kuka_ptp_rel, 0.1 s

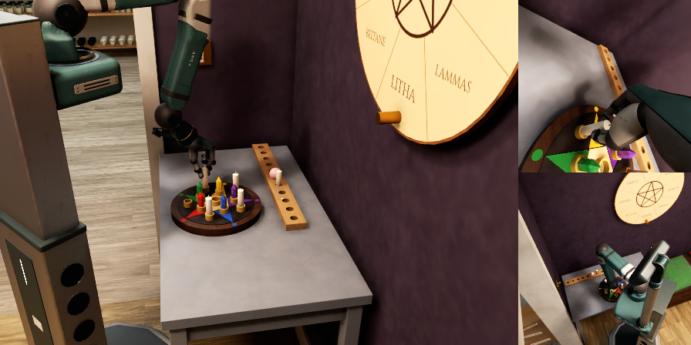R joints 16 76 127 -59 -15, 391 -92 90, -5 -15 -99, 100 -7 -3, 5, tips 16 32 124, 17 59 126, 7 45 63. Torso joints 895. Base. Camera -519 -1061 782, 68 57 -46, 64 -77 1

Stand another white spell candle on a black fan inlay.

PTP_REL {A1 0.02, A2 0.47, A3 -0.36, A4 -0.10, A5 -0.02}
GRIP(0.0)
SET_thumb({thumb_x -0.3, thumb_y -2.0, thumb_z 1.0})
SET_index({index_x -0.5, index_y 1.9, index_z 1.0})
